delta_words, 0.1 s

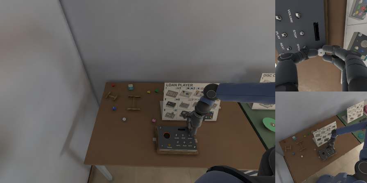R 365 865 439, 0 100 0, 17 0 99, 12, tips 0 -20 159, 15 13 161, -15 15 162. Base. Camera 924, 0 74 67, 100 0 0

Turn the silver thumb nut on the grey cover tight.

R right 2 tipaway 0 open 6t500496500i500504500m500504500
